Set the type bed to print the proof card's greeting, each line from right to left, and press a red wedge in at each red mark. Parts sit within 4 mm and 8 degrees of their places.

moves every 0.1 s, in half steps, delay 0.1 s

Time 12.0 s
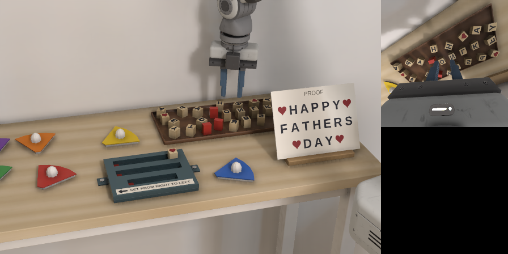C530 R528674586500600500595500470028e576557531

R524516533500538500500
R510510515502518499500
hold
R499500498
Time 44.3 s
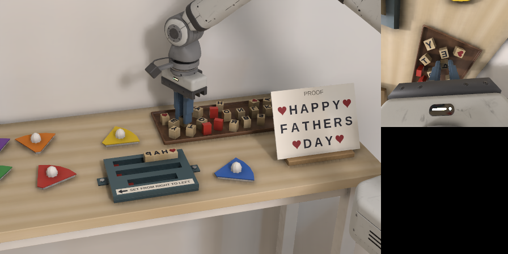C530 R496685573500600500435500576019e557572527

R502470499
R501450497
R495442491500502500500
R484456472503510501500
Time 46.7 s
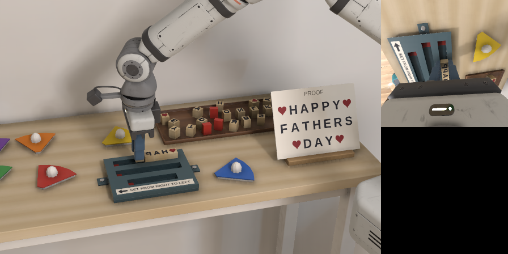C530 R471682529497599512476488596019e545569499

R503502494497500499500
R503504496492500497500
R505510502485500497500
R505512502485500497500
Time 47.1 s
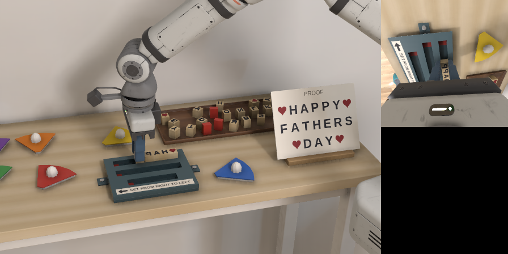C530 R472683528498600506476494597019e545570501

R502510504487500497500
R501506502
hold
hold
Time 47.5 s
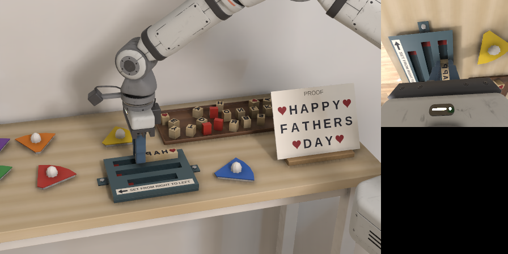C530 R472684529499600500476500597019e545572503

R502502499499500498510
R502502499499500498509
hold
hold
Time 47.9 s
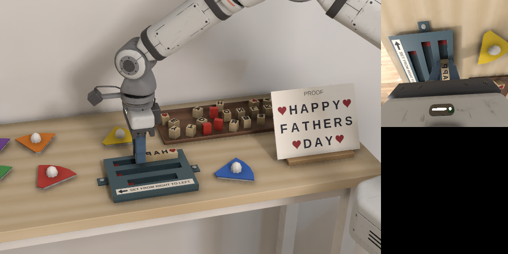C530 R472685529500600500476500597028e544572503

hold
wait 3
R501482502
R502464504500502500500
R508448512500510500500
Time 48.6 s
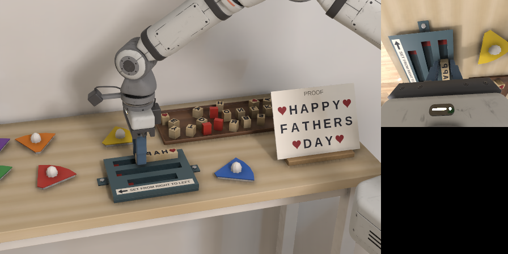C530 R472681529500600500477500597028e546570503

R518446527500524500500
R537462559500548500500
R557484588500572500500
R565498604500584500500
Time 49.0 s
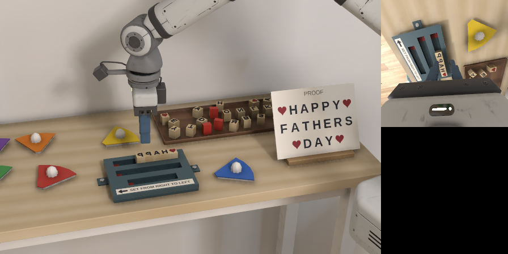C530 R478673538500600500503500600028e552564508

R566504601500584500500
R551512577500564500500
R532518549500542500500
R514514522502520499500
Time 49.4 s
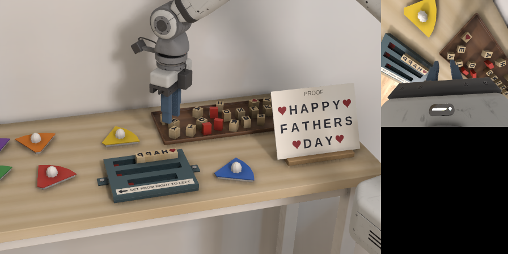C530 R491676558500600500557501582028e557564517

hold
hold
hold
R500506500500500500500
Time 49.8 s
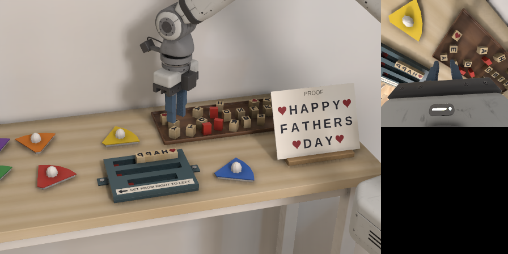C530 R492676558500600500559500581028e557564518

R500514500
R500528500500502500500
R499536498
R499534498
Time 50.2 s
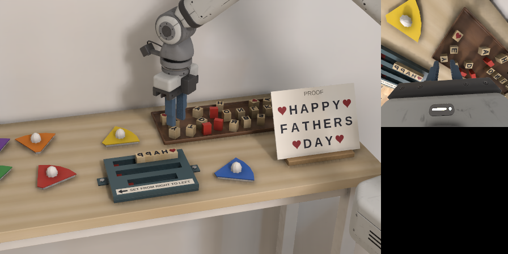C530 R492681559500600500559500580028e555567519

R500528500
R500514500
R500504500
hold
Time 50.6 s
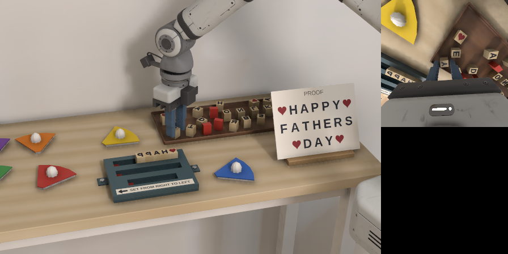C530 R492686558500600500559500580028e554569519

hold
R500500500500500500472
hold
hold
hold
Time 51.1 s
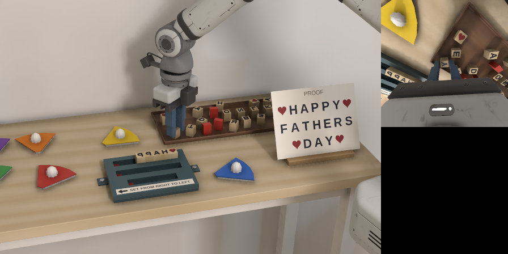C530 R492686558500600500559500580020e554569519

hold
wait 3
R500484500
R500466500
R501448497500504500500
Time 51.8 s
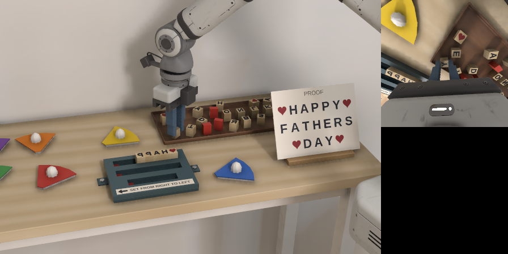C530 R491683558500600500559500580019e555568519

R497442495500510500500
R490458485500528500500
R480480474498552501500
R472494463498576501500
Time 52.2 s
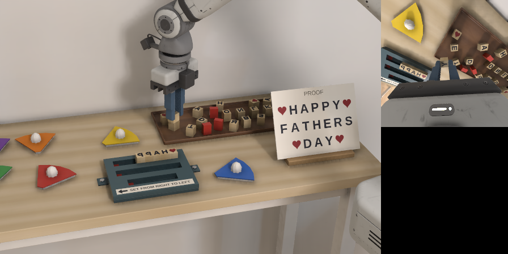C530 R489673555500600500576500565019e556563516

R465498455500592500500
R463500450504600503500
R462500448505604504500
R463500450505604506500
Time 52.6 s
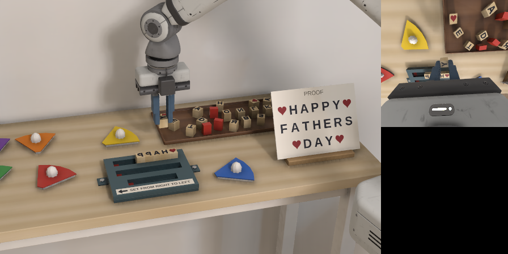C530 R482673546500600502600500508019e553564510

R462500452506604508500
R462500452507604510500
R461500450506602511500
R464500453504598512500
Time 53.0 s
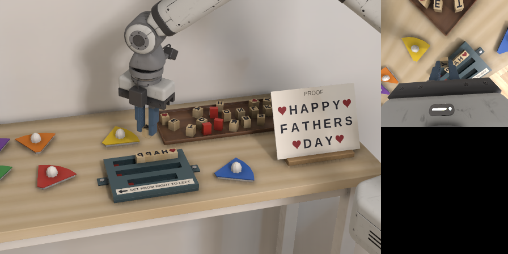C530 R474673536498600508577507436019e549565502

R467502458504588512500
R475508470503566510500
R485514481501542506500
R494512492499520503500
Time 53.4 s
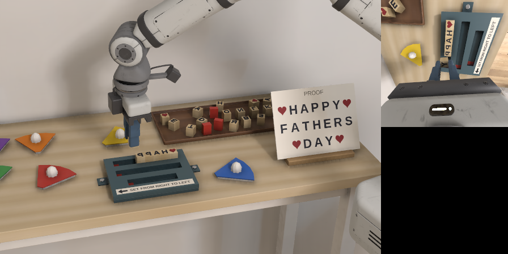C530 R468675528497599512529512405019e546568498

hold
hold
hold
hold
R500514500
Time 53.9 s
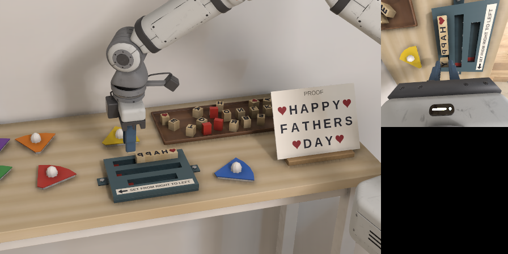C530 R467676527497599512524512404019e545568498

R497528499
R497530499
R500522500
R500512500
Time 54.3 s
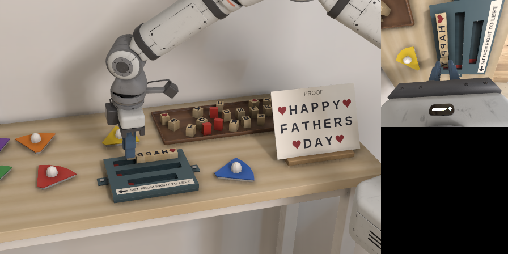C530 R467681527497599512524512404019e543571498

R500506500
R500504496
R503504494497500499500
R505506497492500497500
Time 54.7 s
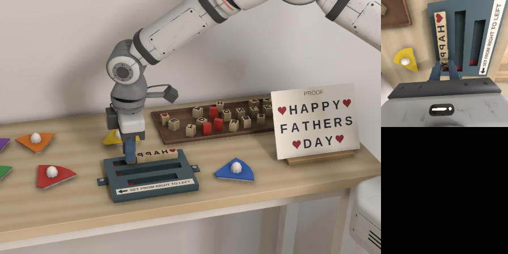C530 R467683527497599511524512404019e543572498

R507508501484500495500
R505512502484500495500
R504512503487500496500
hold
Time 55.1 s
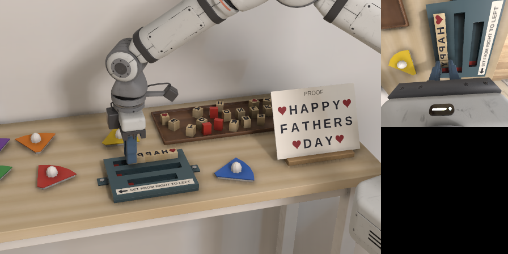C530 R467684527499600502524502403019e542575502

hold
hold
R500500500500500500510
R500502500500500500509
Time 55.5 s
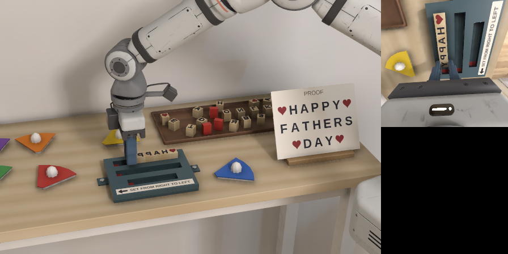C530 R467685527500600500524500403019e542576502

hold
hold
R500498500
hold
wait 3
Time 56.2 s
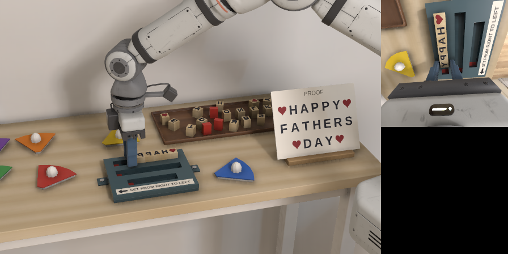C530 R467685527500600500524500403028e542576502

hold
R500486500
R503470501500500500497
R508452507500496500500
R517444516500488500500
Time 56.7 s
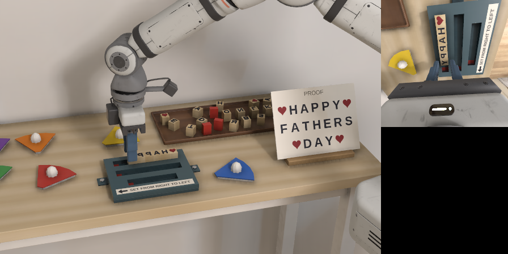C530 R468677528500600500527500404028e544572502

R539458536500472500500
R561480556499454498500
R579494574499440498500
R591500584502432499500
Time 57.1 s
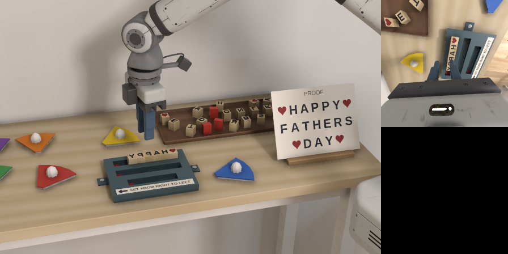C530 R483673542500600500560500420025e552564507

R597500587502428499500
R595498588500426500500
R593500589499426498500
R595500588501426497500
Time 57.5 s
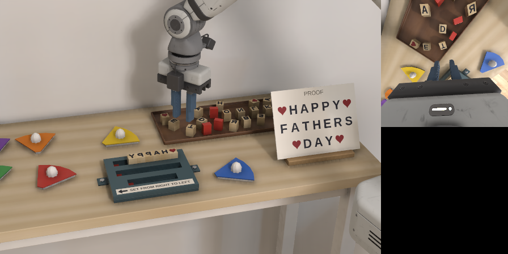C530 R501673558500600500590500457025e563558517

R595500588502426499500
R595500588502428499500
R596500590501428497500
R595498588501428497500
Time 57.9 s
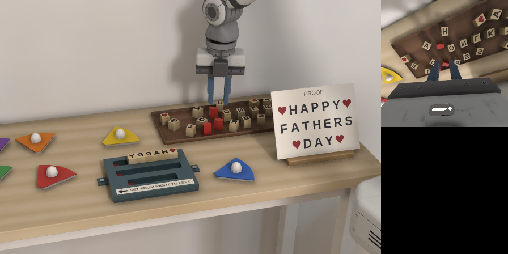C530 R525673580500600500599500516025e573555527

R590502582500430500500
R579506574500438500500
R557512554501454497500
R534516532501472497500
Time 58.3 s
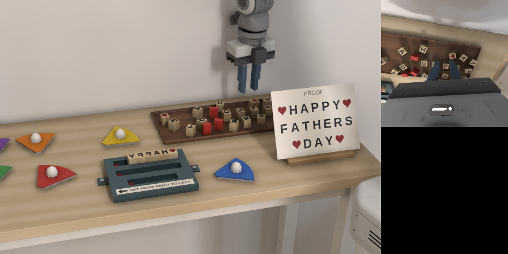C530 R539675593500600500586501552025e582556535

R516512514502486499500
R505504504
hold
hold
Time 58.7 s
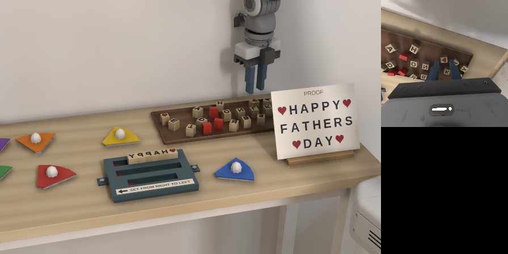C530 R541676595500600500582500557025e582557537

R498506501
R498514501500502500500
R498526501
R498534501
